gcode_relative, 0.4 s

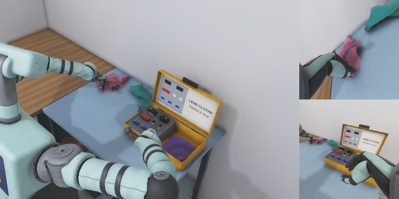R 431 -215 972, -1 57 -82, 100 0 -1, 22, tips 12 22 104, 18 57 105, 3 57 105. L 668 281 813, 0 0 -100, -96 -28 0, 0, tips 11 -38 105, 18 -38 104, 4 -37 105. Base. Camera -219 -754 1910, 60 47 -65, 65 -76 6

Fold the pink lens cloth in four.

T1 G91 G1 X0.2 Y0.4 Z0.0 A0.0 B0.0 C0.0 S22.7
T2 G91 G1 X-1.1 Y1.0 Z20.7
